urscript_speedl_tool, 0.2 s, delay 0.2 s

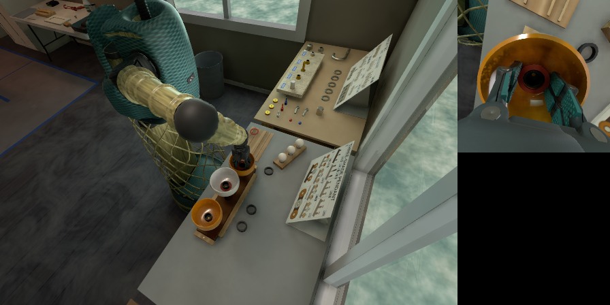R -27 1028 693, 1 100 0, 91 0 -41, 54. Base. Camera 1144, -8 80 60, 100 10 0

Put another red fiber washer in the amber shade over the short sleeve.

speedl(in_tool([0.001, 0.001, 0.021, 0.00, 0.03, -0.04]), a=5)
rq_move(154)
set_base([0.000, 0.000, 0.00])
